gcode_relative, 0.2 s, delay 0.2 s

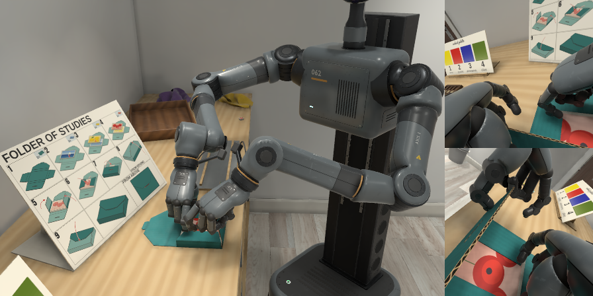R 650 -50 19, 0 0 -100, 81 59 0, 35, tips 17 11 112, 27 81 113, 6 44 75, -12 33 68. L 657 52 61, 0 -26 -97, -100 8 -3, 36, tips 17 -11 113, 27 -81 114, 6 -44 75, -12 -33 67. Base. Camera 1092 640 585, -58 -71 -40, -77 64 -3

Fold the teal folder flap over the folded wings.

T1 G91 G1 X0.0 Y0.0 Z0.0 A0.0 B0.0 C0.0 S35.1
T2 G91 G1 X8.6 Y-8.0 Z-11.9 A-5.3 B3.1 C-0.4 S34.9
